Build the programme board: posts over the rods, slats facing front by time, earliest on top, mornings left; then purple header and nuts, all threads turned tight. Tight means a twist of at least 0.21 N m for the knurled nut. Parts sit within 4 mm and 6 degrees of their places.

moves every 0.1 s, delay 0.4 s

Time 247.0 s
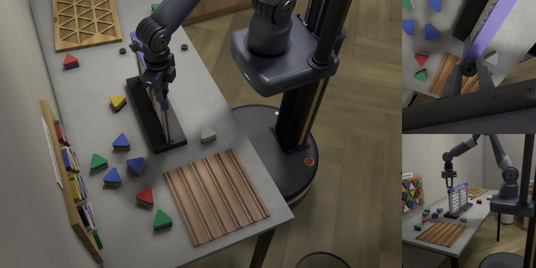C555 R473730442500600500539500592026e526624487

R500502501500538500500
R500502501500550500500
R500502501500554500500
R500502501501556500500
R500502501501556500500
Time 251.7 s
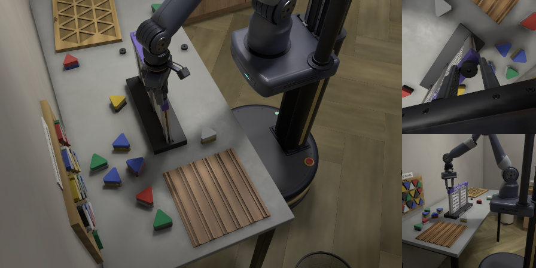C555 R473732442500600500486500401036e525625487

R501499501499444500500
R500500501500444500500
R500500501500445500500
R500499501500444500500
R500499501499444500500
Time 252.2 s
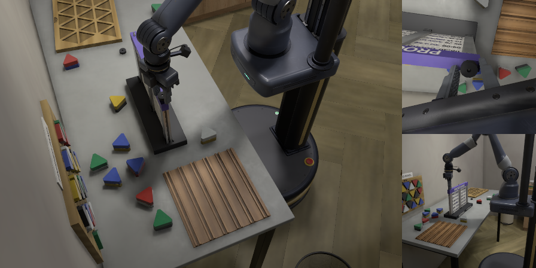C555 R473732442500600500578500438036e526625487

R501500501499444500500
R501500501500445500500
R500499501500444501500
R500499501499444500500
R501499501499444500500
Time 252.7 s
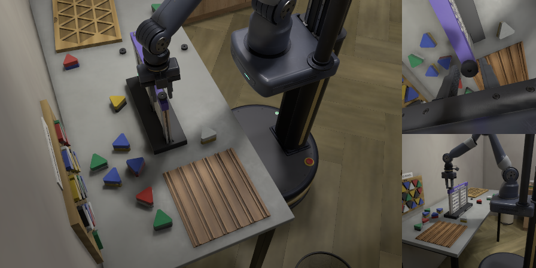C555 R473732442500600500593500536036e525625487

R500500501499444500500
R500500501500446500500
R500499501500456500500
R501499501499471500464
R501499502499495500500
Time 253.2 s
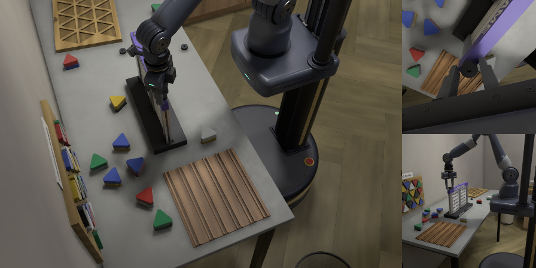C555 R473732442500600500517500599036e526625487

R500499502500518500500
R500499501501537500500
R500499501501549500500
R500499501501554500500
R500499501501555500500
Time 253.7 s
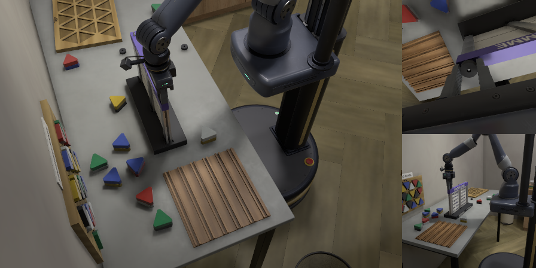C555 R473732442500600500469500595027e526625487

R500499501501555500500
R500499501501555500500
R500499501501555500500
R500499501501554499500
R500499501501555499500
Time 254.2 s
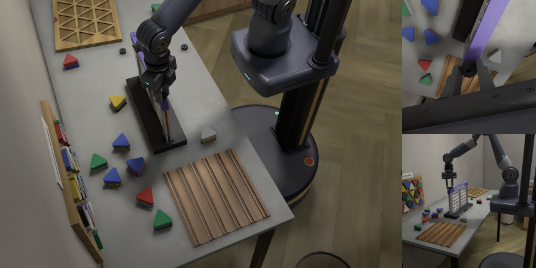C555 R473732442500600499557501582027e526625487

R500499501501555499500
R500499501501556499500
R500499501500555499500
R500499501500554499500
R500499501500555499500
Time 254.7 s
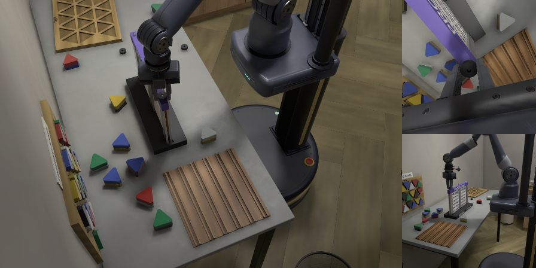C555 R473732442499600500600501494027e526624487

R500499501500555499500
R500499501500555499500
R500499501500554499500
R500499501500555500500
R500499501500554500500
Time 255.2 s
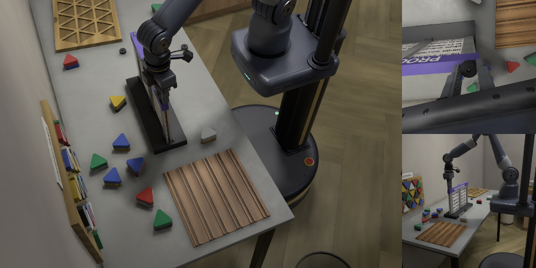C555 R473732442499600500545501411027e526625486

R500499501500554500500
R500499501500556500500
R500499501500555500500
R500499501501554500500
R500499501501554500500
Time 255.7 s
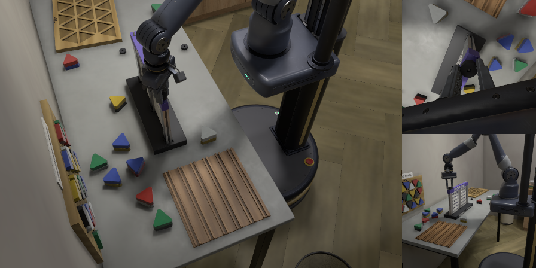C555 R473732442500600500448500415027e525625486

R500499501500555499500
R500499501500553499500
R500498501501544499500
R500498501500530499500
R500498501500516500500
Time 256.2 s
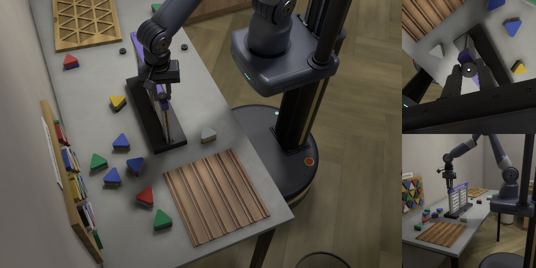C555 R473732442500600500400500500027e526625487

hold
hold
hold
R500498501500493500510
R500498501500483500509
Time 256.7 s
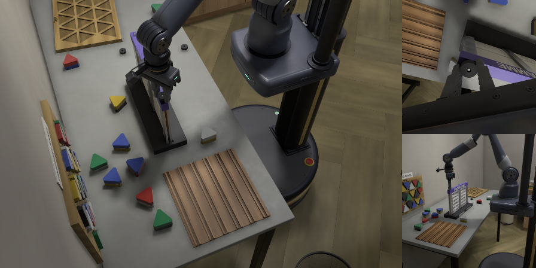C555 R473732442500600500417500556027e526625486

R501499501500466500500
R501500501499452500500
R501500501499446499500
R500500502500446500500
R500500501500445500500
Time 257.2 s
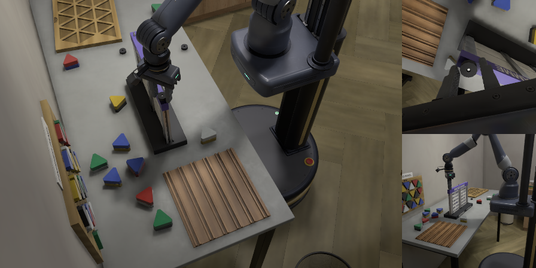C555 R473732442500600500408500540036e526625487

R501499501500445500500
R501499501499445500500
R500499501499444500500
R500500501499445500500
R500500501500444500500
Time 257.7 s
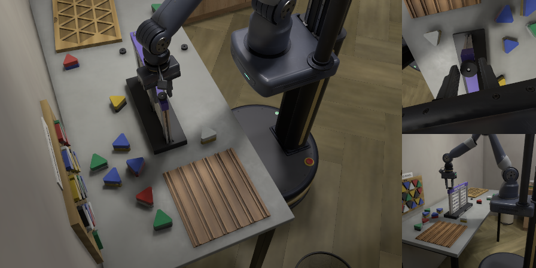C555 R473732442500600500417500444036e526625486

R501499501500445500500
R501499501499444500500
R500499501499445500500
R500500502500444500500
R500500501500444500500
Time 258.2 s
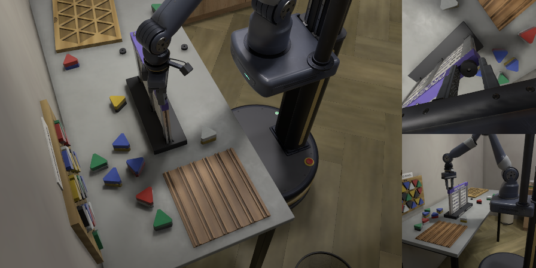C555 R473732442500600500507500400036e526625486

R501499501499444500500
R500499501499444500500
R500499501499445501500
R500500501500445501500
R501499501500444500500
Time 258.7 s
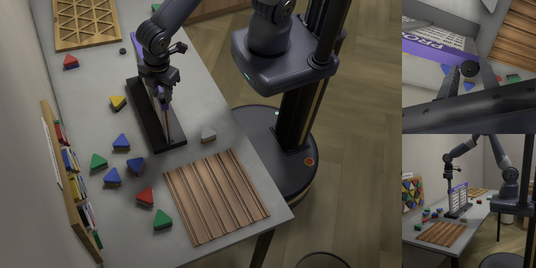C555 R473732442500600500590500456036e525625486

R501499501500445500500
R500499501499444500500
R500500501499444500500
R500500501499445500500
R501499501500444500500
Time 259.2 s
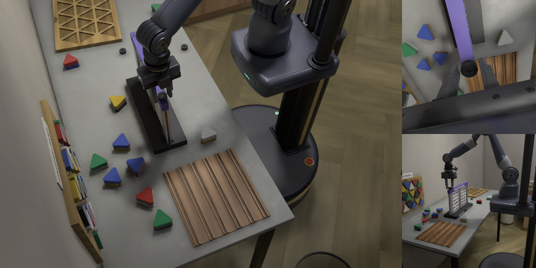C555 R473732442500600500584500554036e526625486

R501499501500446500500
R500499501499456500500
R500500501499471500464
R500500501500495500500
R501499501500518500500
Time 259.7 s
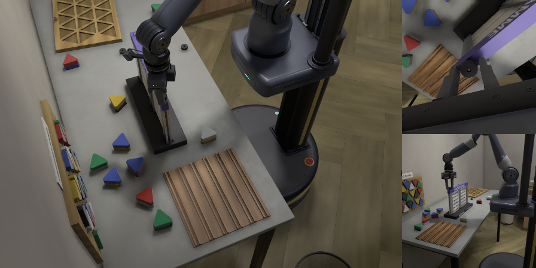C555 R473732442500600500496500600036e526625486

R501499501500537500500
R501499501501549500500
R501499501501553500500
R501499501501554500500
R501499501501555500500
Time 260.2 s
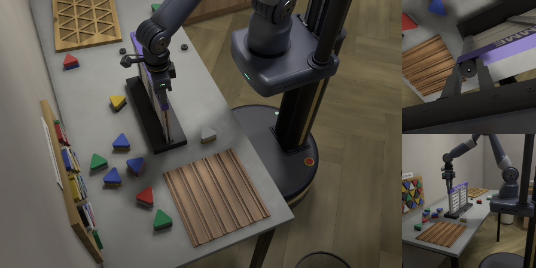C555 R473732442500600500482500598026e525625487

R500499501501556500500
R500499501501555499500
R500499501501556499500
R500499501501555499500
R500499501500555499500
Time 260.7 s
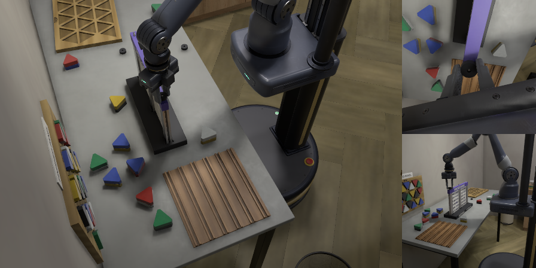C555 R473732442499600499573501569026e526625487

R500499501500554499500
R500499501500555499500
R500499501500555499500
R500499501500556499500
R500499501500555500500
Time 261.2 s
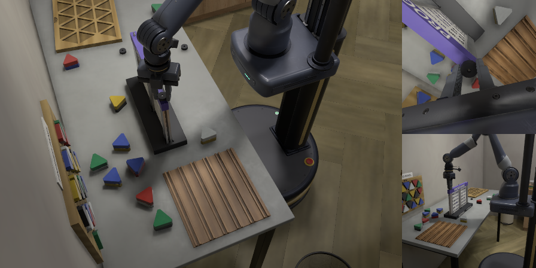C555 R473732442499600500596501473026e526625487

R500499501500556500500
R500499501500555500500
R500499501501554500500
R500499501501555500500
R500499501501555499500
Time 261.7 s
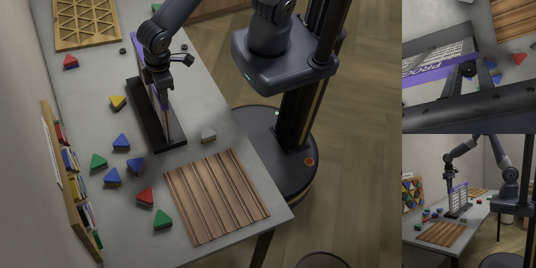C555 R473732442500600500526500404026e526625487

R500499501501555499500
R500499502501556499500
R500499502501555499500
R500499502501555499500
R500498502501556499500
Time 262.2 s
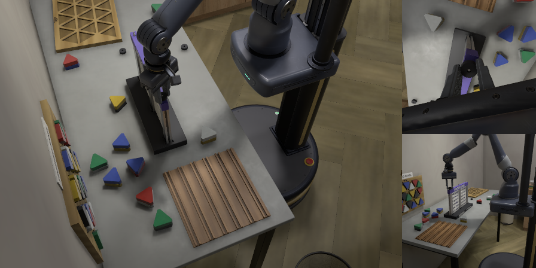C555 R473732442500600499432499427026e526625487

R500498502501554499500
R500498502500544499500
R500498502500530499500
R500498502500516499500
hold
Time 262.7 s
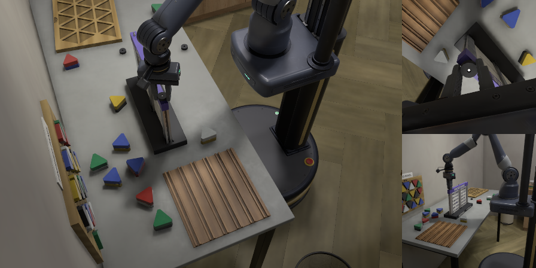C555 R473732442499600500402499521026e526625487

hold
R501498501500492500510
R501498501500482500500
R501499501500467499500
R500500501500453499500
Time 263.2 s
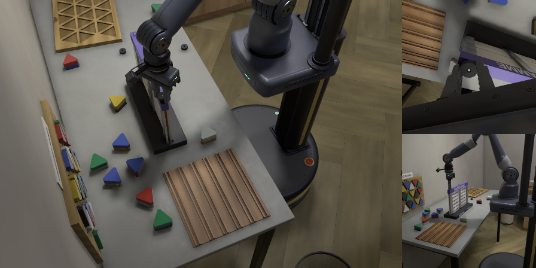C555 R473732442500600500417500556026e526625486

R500500501499446500500
R501500502499444500500
R501499502499444500500
R500499501500444500500
R500499501500444500500
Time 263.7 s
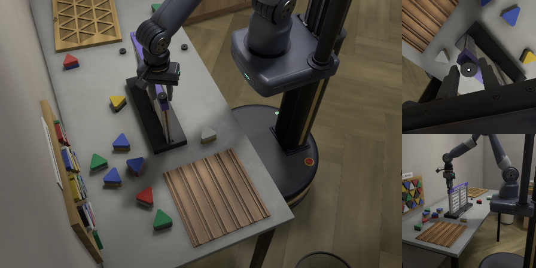C555 R473732442500600500400500503036e525625486

R500500501499445500500
R501500501499445500500
R501499501499445500500
R500499501500444500500
R500499501500445500500
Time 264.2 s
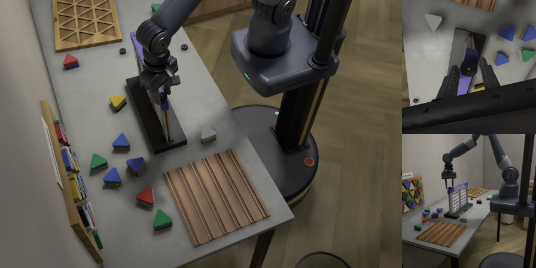C555 R473732442500600500448500415036e526625486

R501500501499445500500
R501499501499444500500
R500499501499445500500
R500499501500445500500
R500500501500444501500
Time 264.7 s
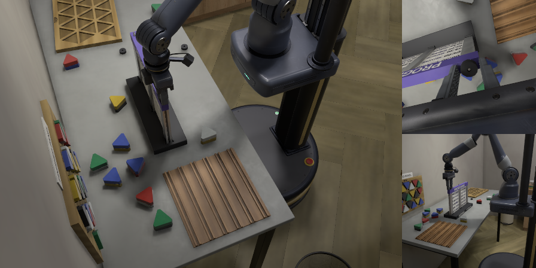C555 R473732442500600500547500412036e525625486

R500500501499444501500
R501499501499445500500
R501499501500444500500
R500499501500445500500
R500499501499445500500
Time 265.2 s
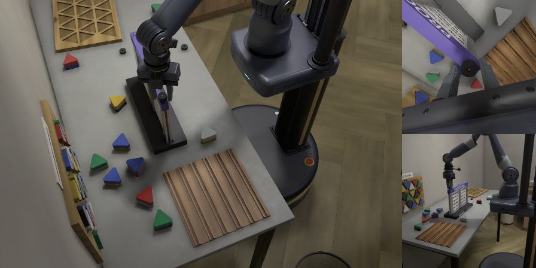C555 R473732442500600500600500495036e526625486

R500499501499445500500
R500500501500444500500
R500500501500445500500
R501499501499447500500
R501499501499457500500
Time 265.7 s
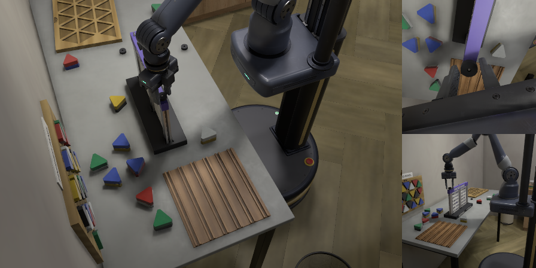C555 R473732442500600500555500584036e526625487

R500500501499471500464
R500500501500494500500
R501499501500518500500
R501499501500537500500
R501499501500549500500
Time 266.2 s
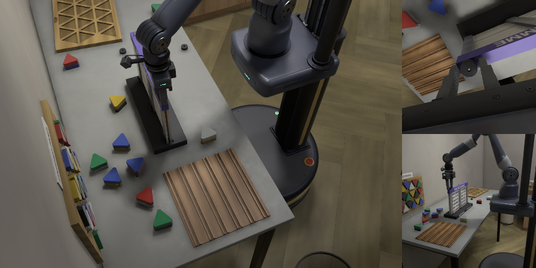C555 R473732442500600500467500594036e526625486

R501499501501554500500
R501499501501555500500
R501499501501554500500
R501499501501554500500
R501499501501555499500
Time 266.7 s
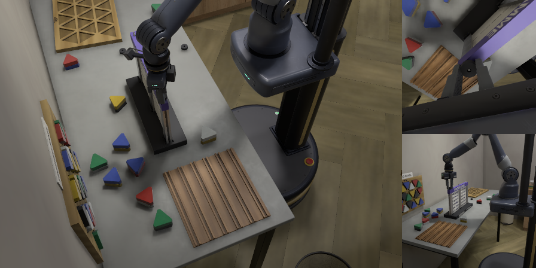C555 R473732442500600499520500598025e526625487

R501499501500555499500
R501499501500555499500
R500499501500554499500
R500499501500555499500
R500499501500554499500
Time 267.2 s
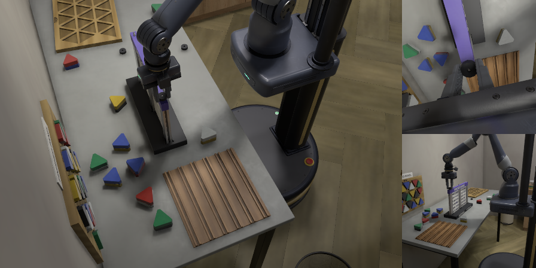C555 R473732442499600500594501533025e526625487

R500499500500554499500
R500499501500556499500
R500498501500555500500
R500498501500555500500
R500498501500555500500
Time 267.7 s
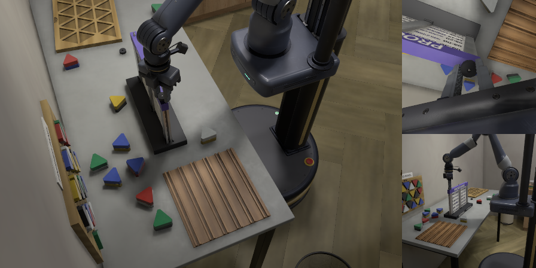C555 R473732442500600500578500437025e526625487

R500498501501555500500
R500498501501555500500
R500498501501554500500
R500498501501555499500
R500498501501555499500
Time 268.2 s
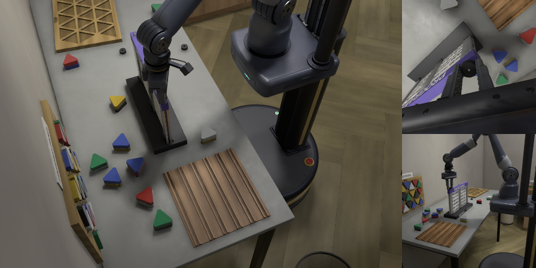C555 R473732442500600499485499401025e526625487

R500498501501555500500
R500498501500555500500
R500498501500555499500
R500498501500554499500
R500498501500543500500
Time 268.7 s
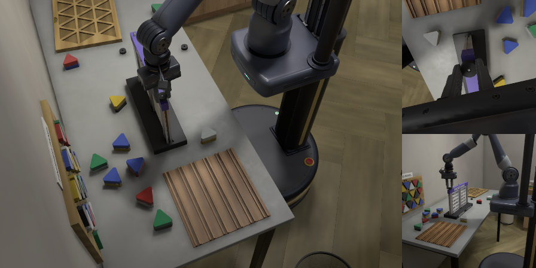C555 R473732442500600500408500461025e526625487

R500498501500531500500
R500498501500517500500
hold
hold
R501498501500492500511
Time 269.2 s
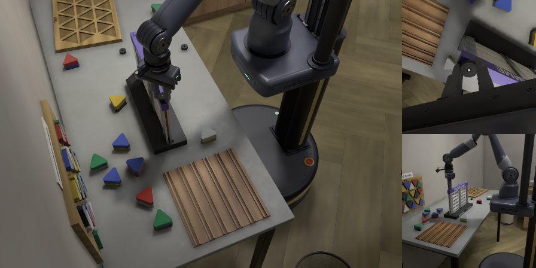C555 R473732442500600500412500548025e526625486

R501498501500482500500
R501499502500467500500
R500500502500453500500
R500500501500447500500
R500499501500446500500
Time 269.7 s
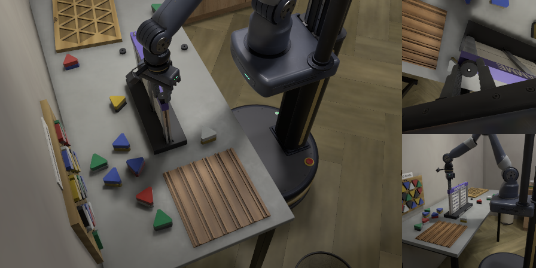C555 R473732442500600500413500549033e526625487

R501499501499445500500
R501500501499445500500
R501500501500445500500
R500499501500445500500
R500499501499446500500
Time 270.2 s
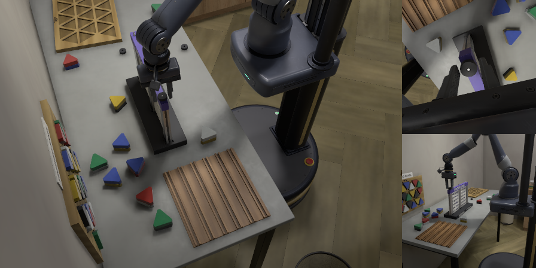C555 R473732442500600500407500463036e526625486

R500499501499445500500
R501500501500444500500
R501500501500445500500
R500499501499446500500
R500499501499445500500
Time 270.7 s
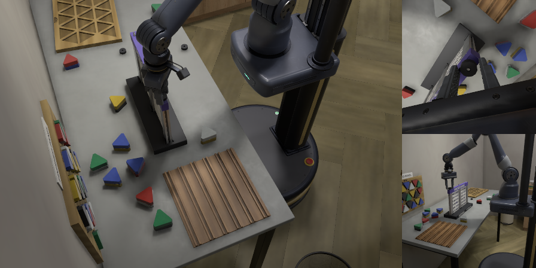C555 R473732442500600500483500401036e526625487

R500499501500444500500
R501500501500446500500
R501500501499446500500
R500499502499445500500
R500499501500445500500
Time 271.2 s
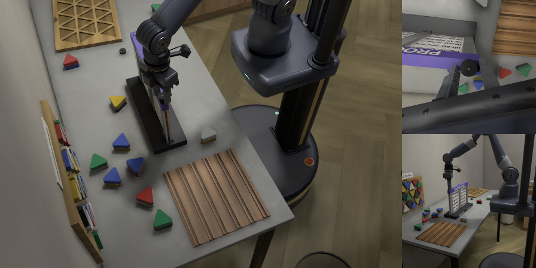C555 R473732442500600500577500436036e526625487

R500499501500445501500
R500499501499445500500
R501499501499446500500
R500500501499445500500
R500500501500447500500
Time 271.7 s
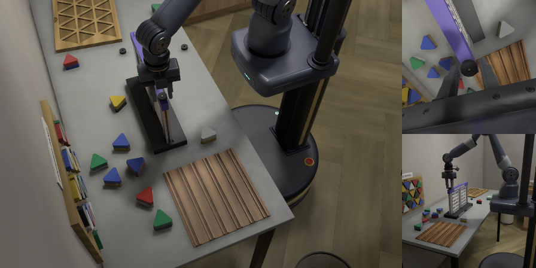C555 R473732442500600500595500532036e525625486

R500499501500456500500
R501499501499471500464
R501499501499495500500
R500499501500518500500
R500499501501537500500
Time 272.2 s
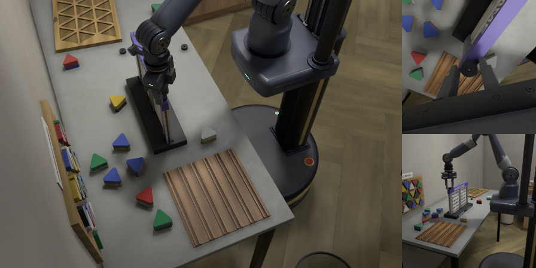C555 R473732442500600500524500597036e525625486

R500499501501549500500
R500499501501553500500
R500499501501554500500
R500499501501554500500
R500499501501554500500
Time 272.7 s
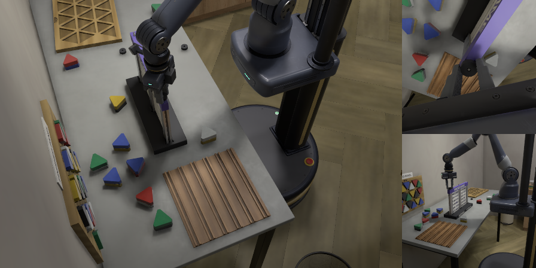C555 R473732442500600500545500589027e526625487

R500499501501555499500
R500499501501554499500
R500499501501554499500
R500499501500555499500
R500499501500555499500
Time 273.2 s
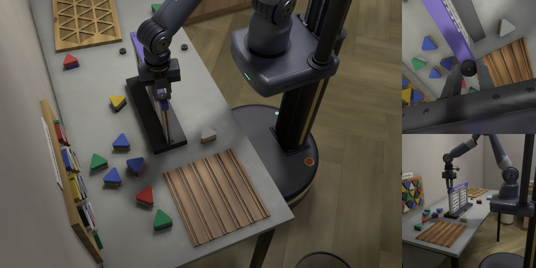C555 R473732442499600499600501510027e526625487

R500499501500554499500
R500499501500554500500
R500499501500555500500
R500499501500554500500
R500499501500555500500
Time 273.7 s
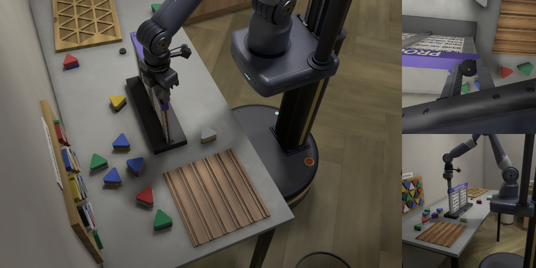C555 R473732442500600500561500421027e526625486

R500499501500554500500
R500499501501552500500
R500499501501540499500
R500499501500486500500
hold
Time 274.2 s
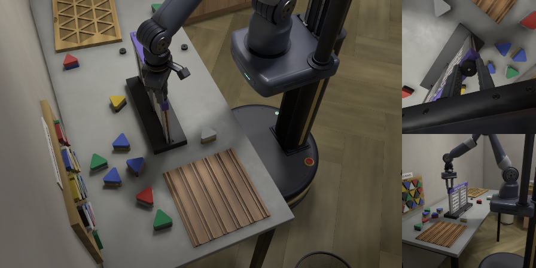C555 R473732442500600500465500406026e526625487

hold
hold
hold
R500499501499502500500
R500499501499505500500
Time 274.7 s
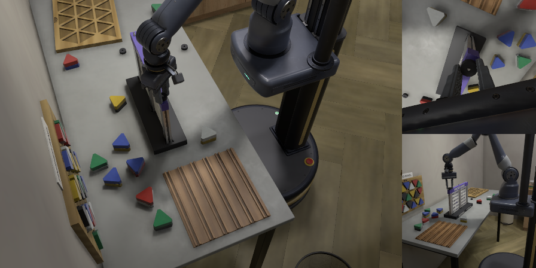C555 R473732442500600500450500413027e526625486

hold
hold
hold
R500499501500501501513
hold
R501500501499501500500
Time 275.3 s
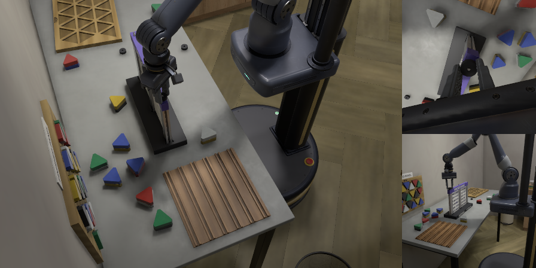C555 R473732442500600500448500415027e525625487

hold
hold
hold
R501493501
R501483501
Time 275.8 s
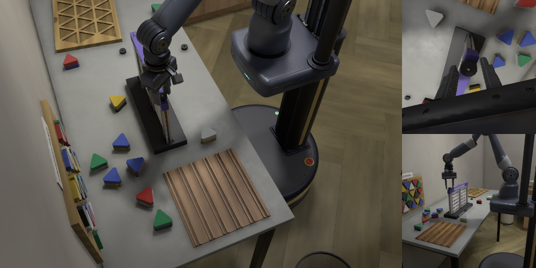C555 R473732442500600499447499415040e526625487

R500472506500498500500
R500463514500493500500
R501463523500488500500
R501475531500485500500
R500492538500483500500
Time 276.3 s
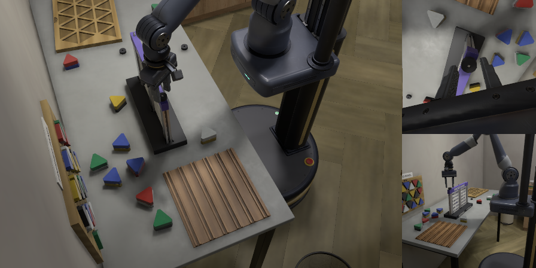C555 R473727442500600499447499415040e527624488

R500508542500482500500
R500518544500482500500
R500523545500482500500
R500523544500482501500
R501523544501482501500
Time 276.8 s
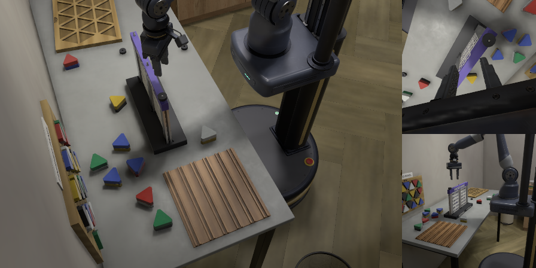C555 R473716457500600499470499405040e535618498

R501523544501482500500
R500523544500482500500
R500523544500482501500
R500524545500482501500
R500523544501482500500
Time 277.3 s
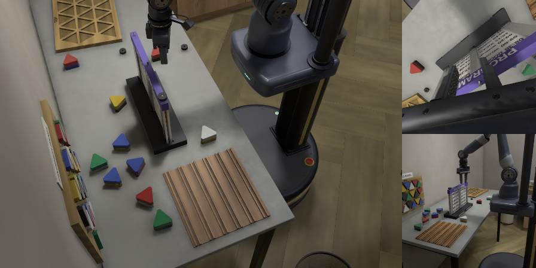C555 R473728481500600499504499400040e535617505

R500523543501482500500
R500523543500482501500
R500523545500482501500
R501524545501481500500
R500524544501481500500
